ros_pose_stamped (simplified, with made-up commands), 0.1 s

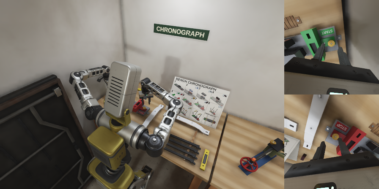R 436 68 101, 4 0 -100, -66 75 -2, 42. L 430 480 95, 1 0 -100, 44 90 0, 42. Base. Camera -330 -404 886, 66 44 -61, 55 -84 -1
right_pose: {position: {x: 0.4365, y: 0.0682, z: 0.1011}, orientation: {x: -0.351, y: 0.936, z: -0.006, w: 0.017}}
right_gripper: {position: 0.0417}
left_pose: {position: {x: 0.4304, y: 0.4801, z: 0.0947}, orientation: {x: 0.227, y: 0.974, z: -0.001, w: 0.003}}
left_gripper: {position: 0.0423}
base: {forward: 0.0000, left: 0.0000, turn_left: 0.000}

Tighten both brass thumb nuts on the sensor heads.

right_pose: {position: {x: 0.4299, y: 0.0794, z: 0.0955}, orientation: {x: -0.464, y: 0.886, z: -0.002, w: 0.002}}
left_pose: {position: {x: 0.4304, y: 0.4800, z: 0.0948}, orientation: {x: 0.227, y: 0.974, z: -0.001, w: 0.003}}
base: {forward: -0.0003, left: 0.0000, turn_left: 0.000}
